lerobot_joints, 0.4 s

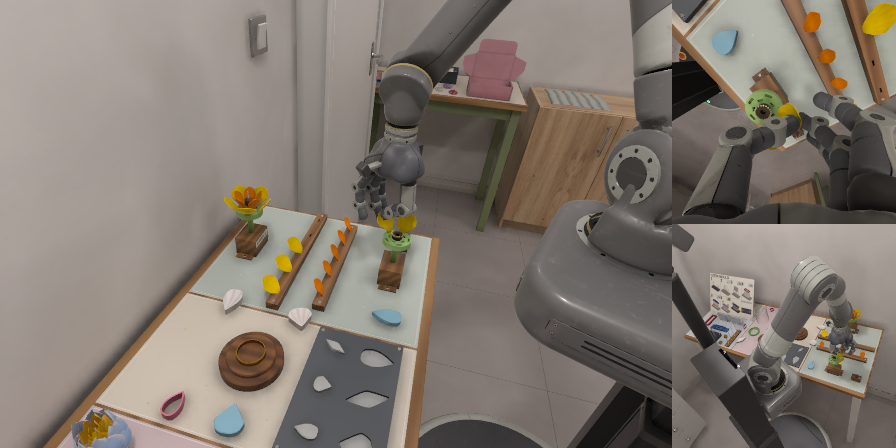R joints 46 27 44 131 -45 39 30, 454 -43 147, 0 0 -100, 96 -26 0, 0, tips 0 8 164, 30 46 178, 0 25 177, -30 46 178. Torso joints 836. Camera 138 591 602, 48 -67 -57, -80 -60 5
{"j1.pos": 45.8, "j2.pos": 27.4, "j3.pos": 43.9, "j4.pos": 130.8, "j5.pos": -45.0, "j6.pos": 39.3, "j7.pos": 30.0, "grip.pos": 0, "thumb_x.pos": 0.0, "thumb_y.pos": 8.0, "thumb_z.pos": 163.8, "index_x.pos": 30.3, "index_y.pos": 46.4, "index_z.pos": 178.0, "middle_x.pos": 0.0, "middle_y.pos": 24.6, "middle_z.pos": 177.3, "ring_x.pos": -30.3, "ring_y.pos": 46.4, "ring_z.pos": 178.2, "t1.pos": 835.9}

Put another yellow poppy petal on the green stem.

{"j1.pos": 44.8, "j2.pos": 27.9, "j3.pos": 42.9, "j4.pos": 131.3, "j5.pos": -45.8, "j6.pos": 38.0, "j7.pos": 31.5, "grip.pos": 0, "thumb_x.pos": 0.0, "thumb_y.pos": 10.7, "thumb_z.pos": 162.0, "index_x.pos": 30.3, "index_y.pos": 47.2, "index_z.pos": 178.5, "middle_x.pos": 0.0, "middle_y.pos": 15.5, "middle_z.pos": 174.5, "ring_x.pos": -30.3, "ring_y.pos": 47.2, "ring_z.pos": 177.9, "t1.pos": 835.7}
